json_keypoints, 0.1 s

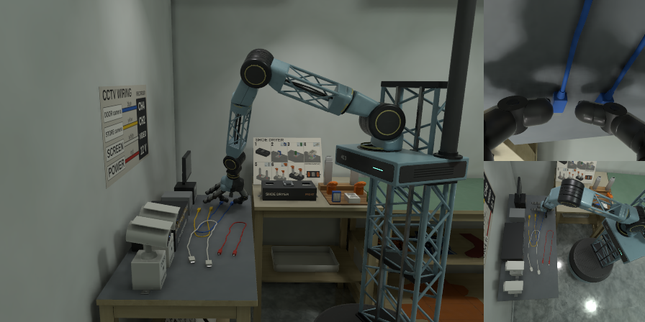R 484 -543 19, -8 -47 -88, 92 -37 11, 21, tips 0 -23 158, 30 123 158, 0 21 160, -30 123 158. Camera 1002 1164 611, -31 -93 -21, -95 32 1
{"arm": {"points": [493.5, -486.6, 124.7, 465.2, -535.2, 16.8, 502.6, -550.3, 21.4], "thumb": [0.0, -23.2, 157.9], "index": [30.3, 123.2, 158.4], "middle": [0.0, 20.7, 160.2], "ring": [-30.3, 123.2, 158.4]}}

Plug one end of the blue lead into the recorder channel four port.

{"arm": {"points": [493.2, -486.1, 113.9, 464.5, -535.9, 6.6, 502.0, -551.0, 11.3], "thumb": [0.0, -22.8, 157.8], "index": [30.3, 124.8, 157.3], "middle": [0.0, 21.4, 160.2], "ring": [-30.3, 124.8, 157.3]}}
